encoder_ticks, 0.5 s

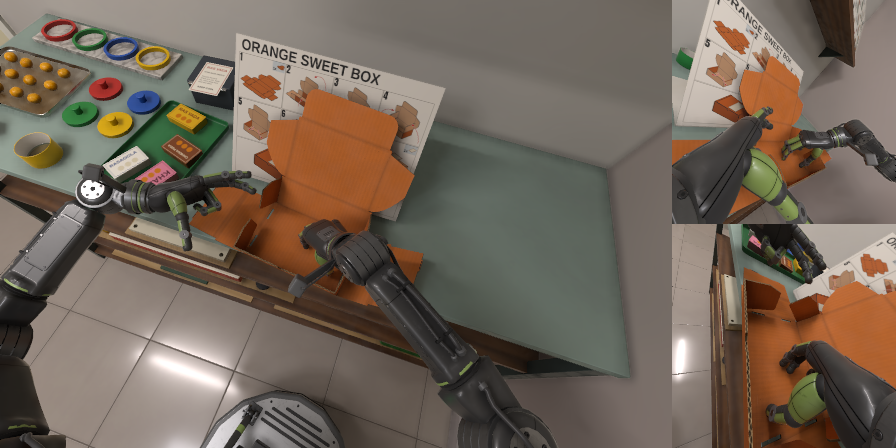R joints 87 4 -85 73 80 -59 10, 517 143 878, -1 -2 -100, 49 87 -2, 58, tips 15 10 124, 24 85 125, 6 81 125, -10 40 66, -21 39 60. L joints 14 65 -2 88 141 -63 6, 458 323 973, -13 -97 -20, -99 14 -7, 96, tips 17 31 114, 27 -143 97, 4 -129 119, -10 -37 59, -21 -38 54. Torso joints 310. Base. Camera 299 24 1510, 43 18 -89, 49 -87 6
3041,2089,1086,2877,2964,1379,2157,58,15,10,124,24,85,125,6,81,125,-10,40,66,-21,39,60,2208,2788,2023,3051,3656,1327,2119,96,17,31,114,27,-143,97,4,-129,119,-10,-37,59,-21,-38,54,310,0,0,2048

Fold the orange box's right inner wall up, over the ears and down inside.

3039,2083,1080,2867,2969,1370,2148,58,15,10,124,24,78,126,6,88,126,-10,40,66,-21,39,60,2456,2673,1869,2872,3567,1226,2118,96,17,31,114,27,-143,97,4,-129,119,-10,-37,58,-21,-38,55,310,0,0,2048
